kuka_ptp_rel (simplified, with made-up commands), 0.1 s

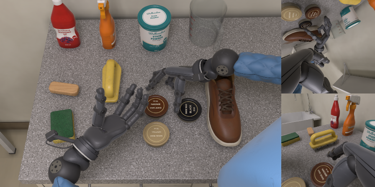R joints 6 45 -29 95 55 -34 34, 450 -255 67, 0 57 -82, 99 -9 -6, 96, tips 17 -11 122, 28 100 125, 6 105 124, -13 40 67. L joints 22 1 -33 64 123 -64 88, 452 -97 263, 16 -62 77, 19 78 59, 94, tips 17 9 123, 29 -101 125, 6 -103 125, -18 -103 121. Torso joints 605. Camera 95 163 932, 40 -37 -84, -70 -71 -2

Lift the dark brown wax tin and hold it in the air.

; hold
